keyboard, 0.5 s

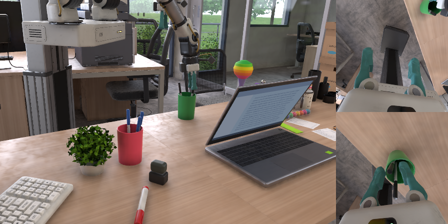R 111 287 1202, 14 99 -1, 20 -4 -98, 28. L -17 66 1367, 0 100 0, -21 0 -98, 72. Camera 1171, 1 32 95, 100 -3 0

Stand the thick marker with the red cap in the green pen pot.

R> a5 r58 s35 k1 q2 z12
